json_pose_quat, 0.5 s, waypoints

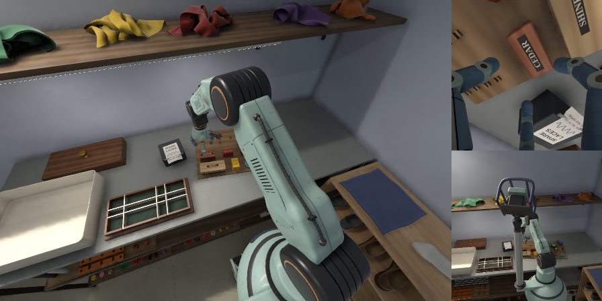R 581 127 98, 1 0 -100, -36 93 0, 76, tips 0 -46 146, 40 23 147, -39 23 146. Base. Head -18 53. Camera 38 187 765, 57 -19 -80, -32 -95 0
{"arm": {"position": [0.581, 0.127, 0.098], "rotation": [0.004, -0.182, 0.983, 0.002], "gripper": 0.076, "thumb": [0.000, -0.046, 0.146], "index": [0.040, 0.023, 0.147], "middle": [-0.039, 0.023, 0.146]}, "base": [0.000, 0.000, 0.000], "head": [-0.323, 0.921]}

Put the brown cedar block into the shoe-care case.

{"arm": {"position": [0.573, 0.116, 0.049], "middle": [-0.040, 0.023, 0.146]}}
